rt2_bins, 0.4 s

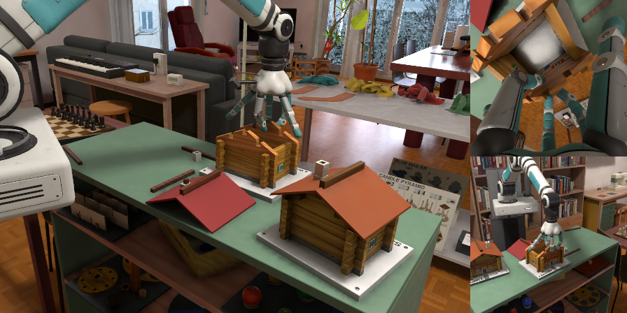R 698 125 132, 0 0 -100, 94 35 -1, 27, tips 0 -22 146, 108 -35 134, 12 17 146, -13 17 146, -108 -35 134. Base. Camera 87 -694 470, 49 78 -39, 85 -52 3

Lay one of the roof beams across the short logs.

0 117 137 167 128 127 127 214 128 129 128 129 128 126 127 127 128 128 128 128 127 127 127 128 128 128
